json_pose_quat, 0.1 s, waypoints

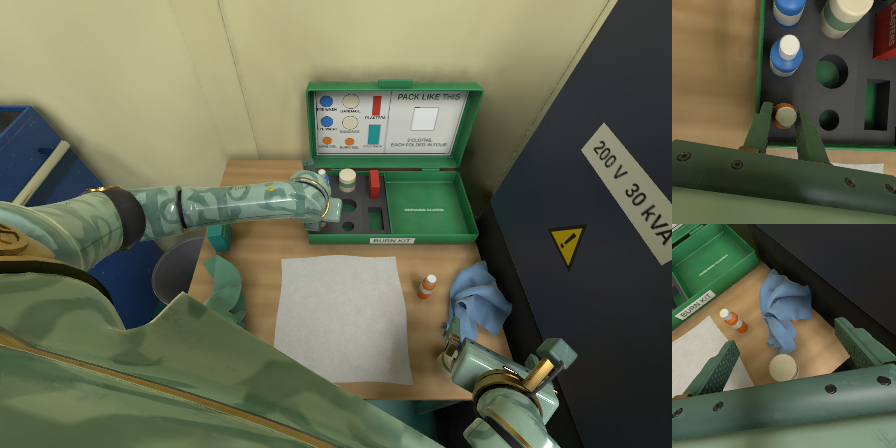R 336 -121 158, 74 -1 -67, -1 -100 0, 110. L 479 283 72, 45 16 -88, 35 -94 0, 27. Base. Head 29 54. Camera 106 35 662, 51 28 -81, 48 -88 0
{"right": {"position": [0.336, -0.121, 0.158], "rotation": [0.001, 0.914, -0.006, 0.406], "gripper": 0.110}, "left": {"position": [0.479, 0.283, 0.072], "rotation": [0.042, -0.954, -0.172, -0.241], "gripper": 0.027}, "base": [0.000, 0.000, 0.000], "head": [0.501, 0.949]}

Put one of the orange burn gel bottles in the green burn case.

{"right": {"position": [0.336, -0.121, 0.157], "rotation": [0.001, 0.913, -0.006, 0.408]}, "left": {"position": [0.479, 0.283, 0.068], "rotation": [0.042, -0.954, -0.173, -0.242], "gripper": 0.022}, "head": [0.498, 0.949]}
